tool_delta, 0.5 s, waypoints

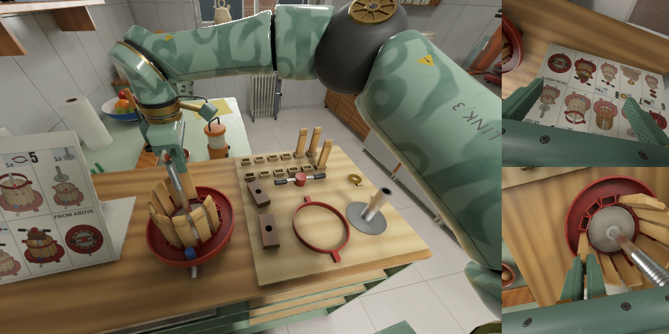R -158 285 307, 1 100 -2, 20 -2 -98, 6. L -421 176 103, -5 99 16, -96 0 -27, 110. Base. Head -16 43. Camera 1318, 0 69 73, 100 0 0

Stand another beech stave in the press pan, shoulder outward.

R498500506501499500494 B500500500
